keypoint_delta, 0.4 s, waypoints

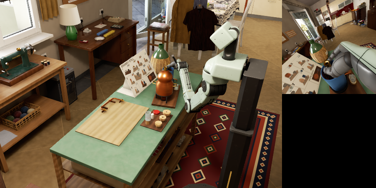R 248 1068 2190, -64 53 55, 66 1 75, 10, tips 20 36 149, 21 75 150, 8 54 75, -13 52 67. Base. Camera 1314, 1 52 85, 100 -1 0

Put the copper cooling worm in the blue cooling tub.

R500501499497500496503501503t500495500i500505500m500499501r500500500 B500500500
